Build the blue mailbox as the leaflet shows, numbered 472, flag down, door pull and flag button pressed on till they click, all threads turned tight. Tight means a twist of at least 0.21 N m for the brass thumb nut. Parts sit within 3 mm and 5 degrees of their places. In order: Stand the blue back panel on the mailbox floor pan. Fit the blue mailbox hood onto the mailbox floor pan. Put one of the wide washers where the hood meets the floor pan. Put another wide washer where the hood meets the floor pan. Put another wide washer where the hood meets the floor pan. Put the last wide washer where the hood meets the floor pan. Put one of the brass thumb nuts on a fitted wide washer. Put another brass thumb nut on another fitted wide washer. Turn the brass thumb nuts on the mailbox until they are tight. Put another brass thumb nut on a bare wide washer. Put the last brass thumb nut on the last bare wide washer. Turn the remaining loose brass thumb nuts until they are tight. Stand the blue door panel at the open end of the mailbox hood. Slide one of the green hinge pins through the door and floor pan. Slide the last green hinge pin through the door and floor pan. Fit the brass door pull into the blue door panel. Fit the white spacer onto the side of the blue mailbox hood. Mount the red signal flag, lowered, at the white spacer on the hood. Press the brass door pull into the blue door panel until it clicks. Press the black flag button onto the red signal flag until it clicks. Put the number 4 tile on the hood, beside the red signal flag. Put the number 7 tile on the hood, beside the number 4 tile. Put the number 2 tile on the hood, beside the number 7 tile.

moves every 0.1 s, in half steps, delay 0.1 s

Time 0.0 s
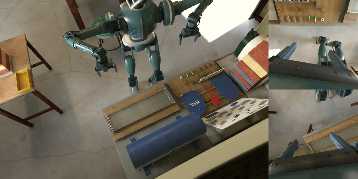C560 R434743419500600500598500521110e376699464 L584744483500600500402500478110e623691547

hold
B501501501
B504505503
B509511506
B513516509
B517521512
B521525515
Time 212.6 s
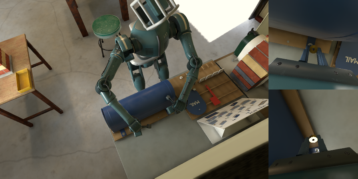C560 R481796331499599517520517404027e438711374 L549801370488596526590499543026e584733423

R460506492502538511500
R462506493502538513500
R464504494502536513500
R462504495502536513500e490512503
R461504497502538513500
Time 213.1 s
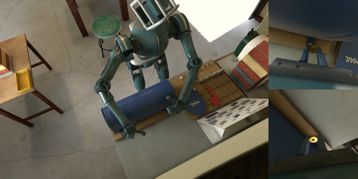C560 R471797329494598520484519403027e436713375 L549801370488596526590499543026e584733423

R462504495502538513500
R463504497502536513500
R461506497500536513500
R462508499500538513500
R466512501499538515500
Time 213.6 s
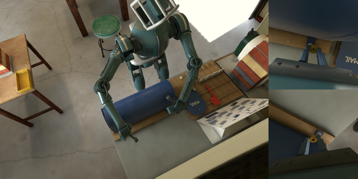C560 R460799328491597524450516415027e434714375 L549801370488596526590499543026e584733423

R474516501498540516500
R485512501494564521500e499514502
R496504501491584524500
R498500499492562516500
R500498500497526508500
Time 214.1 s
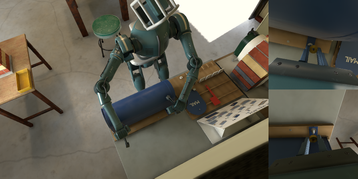C560 R455801328488596526415503448027e434717375 L549801370488596526590499543026e584733423

hold
R500500500500500500500
R500500500
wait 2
R501504498 L491506497
R501508498 L482512496
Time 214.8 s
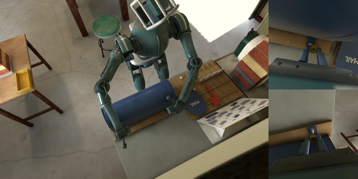C560 R455801328488596526409500458027e435717375 L549801370488596526590499543026e583733423

R501514498 L484516496
R503516499 L496516499
R503516499 L501516498
R500514500 L503516499
R499516502 L500518500
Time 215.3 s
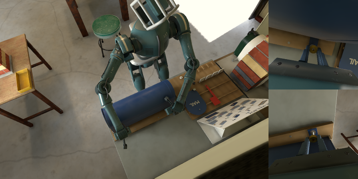C560 R456805328488596526409500458027e436719375 L547805369488596526590499543026e579735423

R500518500 L499518502
R500516500 L500516500
R500512500 L500512500
hold
R500502500
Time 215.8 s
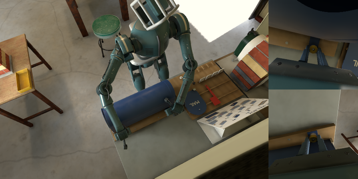C560 R456809328488596526409500458027e437721375 L546809369488596526590499543026e577737423

hold
hold
R500502500494542511500 L501502503497528508500
R500502500489582524500 L501502503493554514500
R500502500487600529500 L499502502491566518500
R500500500488594528500 L501500503491564518500
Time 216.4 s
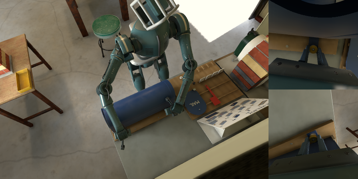C560 R456809328489596526401490495028e437721375 L546809369489596526598506520026e577738423

R500500500491562518500 L501500503495544513500
R502502501497524509510 L502502501500516506510
R501502503502492501505 L502502501503490499507
R501502503504474495500 L502502501504474495500
R498502499505466491500 L500500500505468491500
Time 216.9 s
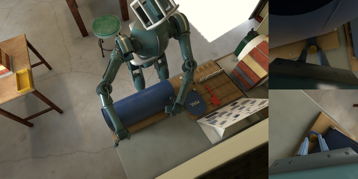C560 R456809328488596526405482526033e437721375 L547809369488596526599512502034e577738423

R498502499505466491500 L500498500505466491500
R500502500505466491500 L498498499503466491500e503492497
R500500500504462489500 L500500500504462489500
R500500500506438483500 L500500500509440482500
R497500501511414476500 L499500502511414476500
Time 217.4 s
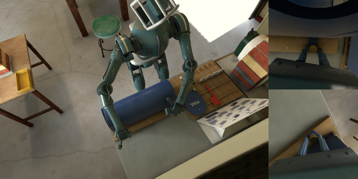C560 R456810328488596526401490491033e437722375 L547809369488596526594502535034e577737423

R499500502514400473500 L500500500512400472500
R500500500513398471500 L502500501512396472500
R500500500513398471500 L500500500514398473500e499496497
R500500500511410474491 L500500500513412475491
R500500500504480495500 L498500499503480492500
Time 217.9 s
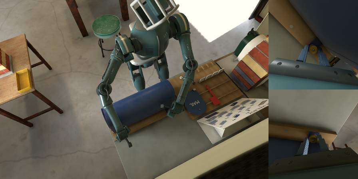C560 R455810328488596526446516417031e436723375 L547809369488596526529478593033e577737423

R500500500495556515500 L500500500493554514500
R500500500489594526500 L500500500488594528500
R500500500485602529496 L500500500487602529496
R500500500487602529500 L500500500487602529500e500496500
R500500500487602529500 L500500500486602527500
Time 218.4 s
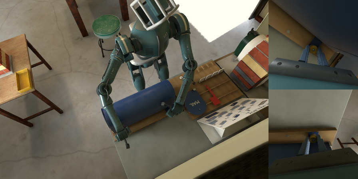C560 R455810328488596526413503451026e436723375 L546809369488596526570489570027e577738423

R500500500487602529500e505492498 L500500500486602527500
R500500500488594528500 L502500501488596528500
R500500500491562518500 L502500501493562519500
R500500500498520506510 L502502501498518506507
R500500500505464491507 L502502501503464491500
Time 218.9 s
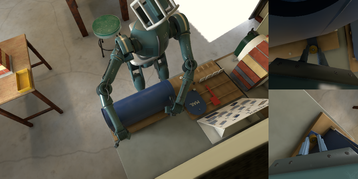C560 R455810328489596526407481531027e437722375 L546809369488596527599513496027e577738423

R500500500509420480500 L502502501510422478500
R502500501512402472500 L500500500514402473500
R500500500513398471500 L498498499515396471500e496494499
R500500500513396471500 L500498500513396471500
R500500500512396472500 L500500500513398471500
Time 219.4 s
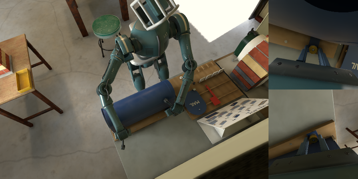C560 R456810328489596526406498467034e436723375 L546810369488596527582494557034e577738423

R500500500514398473500e504500499 L500502500512398472500
R500502500513412475490 L500500500511410476490
R500500500502480494500 L500500500502480494500
R500500500493554514500 L500500500495554515500
R500500500489594526500 L498500499489594526500e496496499
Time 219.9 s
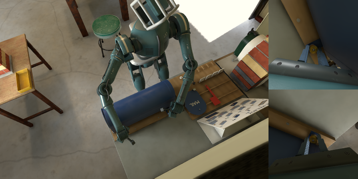C560 R456810328488596526445515418028e436723375 L547809369488596526530478593028e577738423

R500500500487602529500 L500500500487602529500
R500498500487602529500 L500500500485604529500
R500498500487602529500 L500500500485602529500
R500500500487602529500e508490496 L500500500487602529500
R500500500488596528500 L502500501489596526500
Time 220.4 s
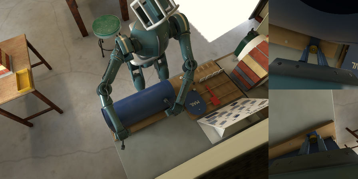C560 R455810328488596526401489494027e437722375 L546810369488596526595503532026e577738423

R500500500491562518500 L502498501492562516500
hold
R500500500499504502500 L502500501
hold
R502500501500498500507 L502500501500498500507
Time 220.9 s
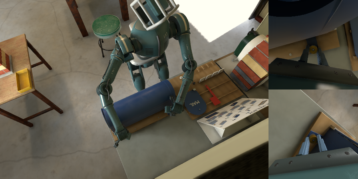C560 R455810328489596526407480531027e437722375 L546809369489596526599513495027e576738423

R502500501501486496500 L502500501503486497500
R500500500503474492500 L502500501505472493500
R498500499505466491500 L497500501505466491500
R500500500505466491500 L500500500503466491500e505494498
R502500501503466491500 L500500500503466491500
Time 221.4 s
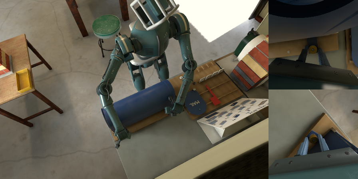C560 R455810328488596526402485512034e437722375 L546810369488596527599508515034e577738423

R500500500504462489500 L500498500504462489500
R498500499508438484500 L498500499508440484500
R498500499511414476500 L500502500511414476500
R500500500512402472500 L500502500514400473500
R500500500513400471500 L502500501514398473500e501496498
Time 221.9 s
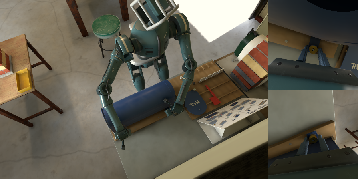C560 R455810328488596526406498466034e437723375 L546810369488596526581494558034e577738423

R500500500512398472500 L500498500512398472500
R500500500511412476490 L500498500511412474491
R499500502504480495500 L500500500502480494500
R500500500495554515500e504494499 L500502500493556514500
R500500500489594526500 L500500500489594526500
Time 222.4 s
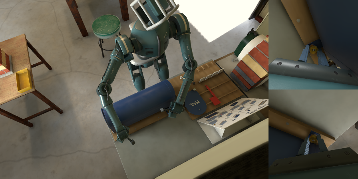C560 R455810328488596526445516418027e436724375 L546809369488596526530478593028e577737423

R501500498485602529500 L500500500488602528500
R500500500487604529500 L500500500487604529497
R500500500487602529500 L500500500487602529500e502496501
R500500500487602529500 L500500500487602529500
R500500500488596528500 L502500501486596527500
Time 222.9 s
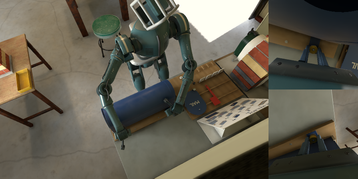C560 R455810328488596526401492485026e437723375 L546809369488596527591500541026e576738423

R500500500491562518500 L502500501491562518500
R500500500498518506510 L502500501498518506507
R502500501505464491507e508494496 L502500501505464491500
R502500501509422480500 L500500500510422478500
R500498500512402472500 L500500500512402472500
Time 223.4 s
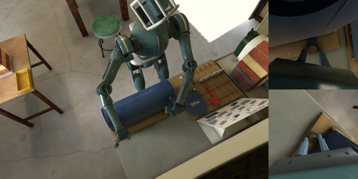C560 R456810328488596526402485512034e437722375 L547809369488596526599509515034e577738423

R497500501515398471500 L500500500513398471500e501496498
R500500500513396471500 L500500500515396471500
R500500500512396472500 L498500499514396473500
R500500500513398471500 L499502502512398472500
R500502500511412474490 L500500500511412474490
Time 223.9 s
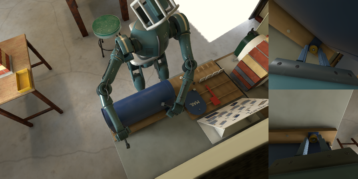C560 R456810328488596526432511428034e436723375 L546810369488596526546482587034e577738423

R500500500502480494500 L500500500502480494500e499494496
R500500500492554516500 L500500500493554514500
R500500500489594526500 L500500500489594526500
R500500500488602528500 L500500500488602528500
R500500500487602529500e505494498 L500500500487602529500
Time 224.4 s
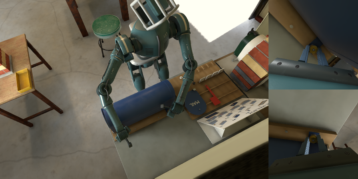C560 R456810328488596526419506442026e436723375 L546810369488596526563486577027e576738423

R500498500487602529500 L500500500487602529500
R500498500487602529500 L502500501487602529500
R500500500488596528500 L502500501486596527500
R500500500491564518500 L502500501491564518500
R500500500498520506510 L502500501498520506507e502496501
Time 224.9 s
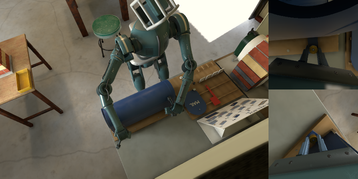C560 R455810328488596526405481527027e437722375 L546810369488596526599512500027e576738423

R500500500505464491507 L502500501506464489500
R502500501509420480500e503498499 L500500500510420478500
R500500500512402472500 L498500499512400472500
R500500500513398471500 L500500500512398472500
R500502500513398471500 L500500500512398472500e505496498
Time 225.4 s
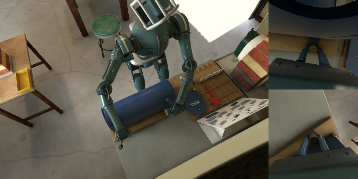C560 R456810328488596526403495476034e437723375 L546810369488596526587497550034e577738423

R500500500513396471500 L500500500515398471500
R497500501512398472500 L500500500515398471500
R499500502511404474500 L499500502512404472500
R500500500508438484500 L500500500508438484500
R501500498505476493500 L500500500502476494500
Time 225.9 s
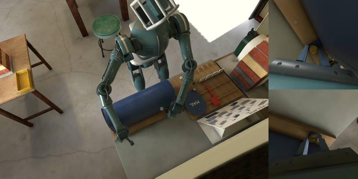C560 R456810328488596526460519411034e436724375 L546810369488596526514475596034e577738423

R500500500 L500500500
hold
hold
R500500500497514503490 L500500500499514504490
R500500500495528509500 L500500500497528508500
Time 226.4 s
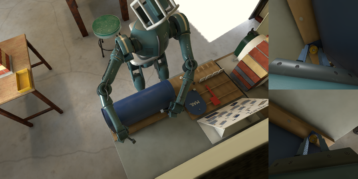C560 R456810328488596526464521409034e436724375 L547810369488596526509475596034e577738423

R500500500496534511500 L500500500497534509500
R500500500497534509500 L500500500497534509500
R500500500497534509500 L500500500495534509500e503494499
R500500500494538511500 L500500500494538511500
R500500500491562518500e503490499 L500500500491562518500
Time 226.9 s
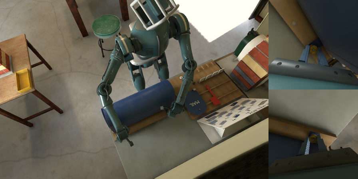C560 R455810328488596526435513425026e436724375 L547810369489596526541481589027e577737423

R500498500489586524500 L500500500489586524500
R500498500488598528500 L500500500488598528500
R500500500488602528500 L499500502487602529500
R500500500487602529500 L499500502487602529500e503496499
R500500500488596528500 L502500501489596526500
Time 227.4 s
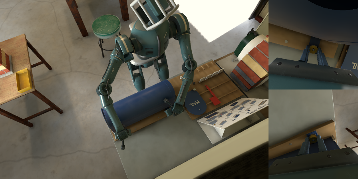C560 R455810328489596527401490495026e437723375 L546810369488596526595503532026e577738423

R500500500491562518500 L502500501492562516500
R500500500497520508510 L502500501496518505507
R500500500505464493507 L502500501503464491500
R500500500510420478500 L500500500509422480500
R500500500512400472500e501502498 L498500499513402475500
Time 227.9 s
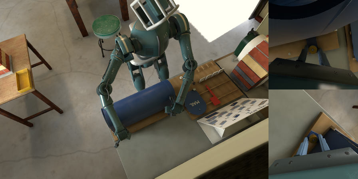C560 R456810328488596526402484513034e437723375 L547810369489596526599508514034e577738423

R500500500513398471500 L500500500514398473500
R502500501513398471500 L500500500515396471500
R500502500513398471500 L500502500513396471500e501494496
R498500499512396472500 L500500500513398471500
R498500499511410476490 L500498500511412474490
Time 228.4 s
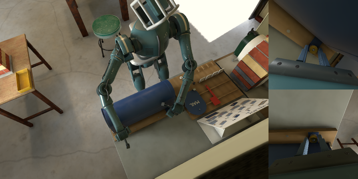C560 R456810328488596526432511428034e436724375 L546810369488596526546482587034e577737423

R500500500504480495500 L499500502504480495500
R500500500495556515500 L500500500495554515500
R500500500489594526500e503492499 L500500500489594526500
R500500500485602529500 L500500500485602529500
R500500500487602529500 L500500500487602529500
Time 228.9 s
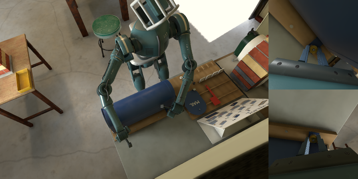C560 R455810328488596526419506442026e436723375 L546810369488596526563486577027e577738423

R500500500487604529500 L499500502487602529500
R500500500487604529500 L500500500485604529500e503496499
R500500500488596528500 L502500501486596527500
R500500500491562518500 L502500501492562516500
R500500500497518508510 L502500501498520506507
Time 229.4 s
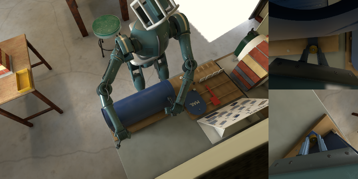C560 R455810328489596526406482527027e437722375 L546810369488596526599512500027e577737423

R500500500505464491507 L502502501505464491500
R502500501510422478500 L502502501510420478500
R500500500512402472500e500498500 L500500500514400473500
R499500502512396472500 L498498499514398473500
R500500500513396471500 L500500500513398471500e501494498
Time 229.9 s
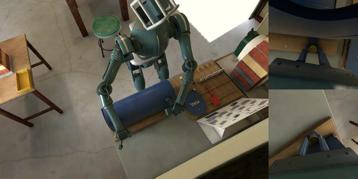C560 R455810328488596526403495476034e437722375 L547810369488596527587497550034e577738423

R500500500515398471500 L500500500513398471500
R498500499513398471500 L500500500513398471500
R500500500511410476490 L500500500513410477490
R500500500502480494500 L500500500504480495500
R502500501495556515500 L500500500493554514500
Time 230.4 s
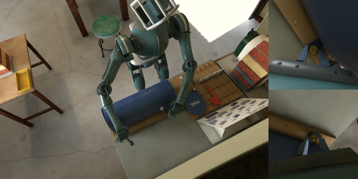C560 R455810328488596526452517414032e436724375 L547810369488596526522477595031e577738423

R500500500489594526500 L500500500487594525500e503496499
R500500500487602529500 L500500500487602529500
R500500500485602529500 L500498500487602529500
R500500500487602529500e505492498 L500500500487602529500
R500500500487602529500 L502500501485602529500
